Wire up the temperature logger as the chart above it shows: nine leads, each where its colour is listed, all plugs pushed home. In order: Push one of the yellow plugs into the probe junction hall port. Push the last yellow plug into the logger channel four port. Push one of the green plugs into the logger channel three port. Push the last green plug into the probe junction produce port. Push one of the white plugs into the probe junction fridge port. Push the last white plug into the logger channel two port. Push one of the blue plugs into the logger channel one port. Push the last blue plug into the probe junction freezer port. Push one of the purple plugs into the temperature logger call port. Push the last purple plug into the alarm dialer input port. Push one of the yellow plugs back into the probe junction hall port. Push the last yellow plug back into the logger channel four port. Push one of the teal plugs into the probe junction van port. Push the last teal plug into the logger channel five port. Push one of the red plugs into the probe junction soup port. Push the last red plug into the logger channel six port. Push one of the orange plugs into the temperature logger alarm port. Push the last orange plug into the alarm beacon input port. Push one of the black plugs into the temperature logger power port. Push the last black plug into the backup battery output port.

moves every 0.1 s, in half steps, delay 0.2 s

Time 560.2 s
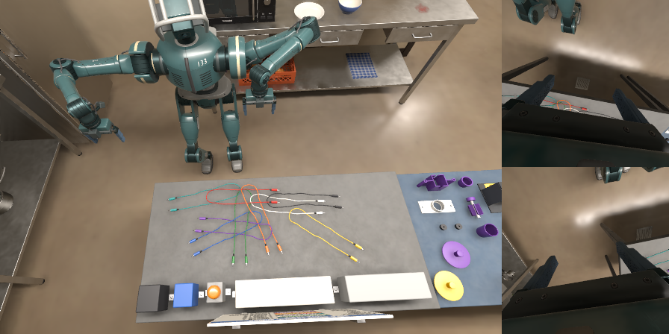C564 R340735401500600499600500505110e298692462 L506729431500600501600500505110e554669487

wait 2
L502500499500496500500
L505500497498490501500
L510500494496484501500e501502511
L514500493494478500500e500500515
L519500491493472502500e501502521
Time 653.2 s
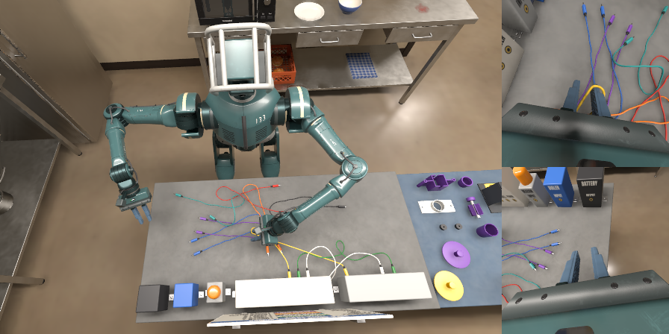C564 R392747314522576440406500465022e355713418 L496773305442581497497501600021e586708349

L387496558502548496500
L360496573502552498500
L496498502500498500500 B500500500
L504492502500488502500 B500500500
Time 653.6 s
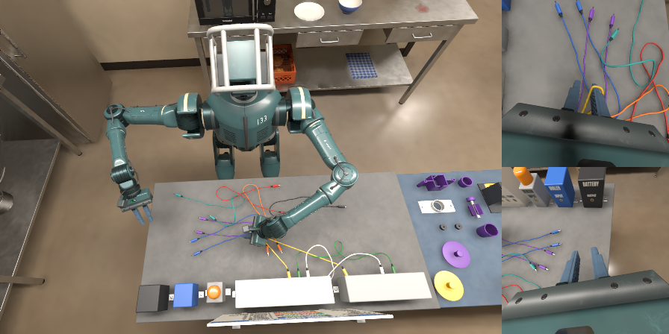C564 R393747312522577440406499465022e355713417 L488775308450586513526501597020e575709343

hold
L473498511
L467502514504498504500
hold
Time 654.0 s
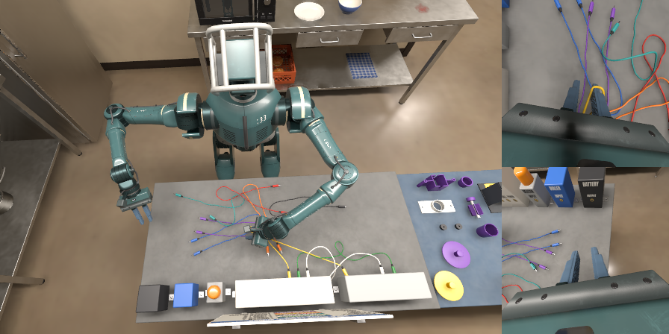C564 R392747313522577440406500465022e355713417 L492774306450586509521502598021e578709344

L471496514
L473496513
hold
L475496513
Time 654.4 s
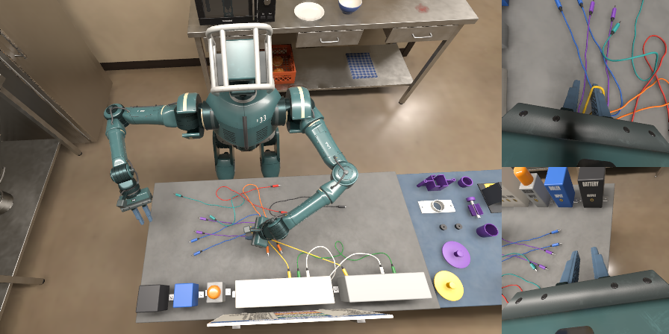C564 R392747313522577440406500465022e355713417 L492774306450586509520501598022e578709344

L477498513
L477498511
L477498511
L479496509
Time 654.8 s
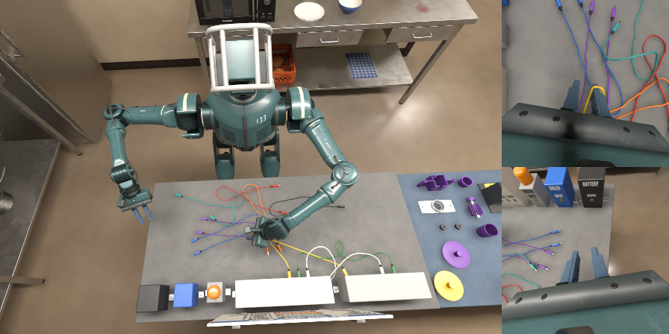C564 R392747313522577440406500465022e355713417 L492774306450586509520501598022e579709345

L481498509
hold
hold
hold
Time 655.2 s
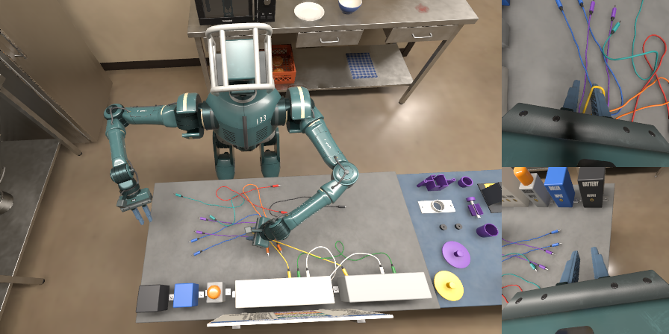C564 R392747313522576440406500465022e355713417 L493774306449586509520501598022e579709345

hold
hold
hold
hold
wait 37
